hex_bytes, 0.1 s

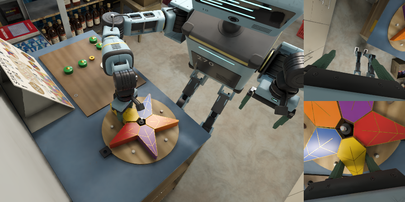R -45 741 496, 0 100 0, -51 0 -86, 58. L 412 546 388, 0 100 0, -80 0 60, 110. Base. Camera 784, 7 79 61, 100 -9 0

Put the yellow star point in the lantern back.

7F980081B8008008008F6800800800800800800000800800800
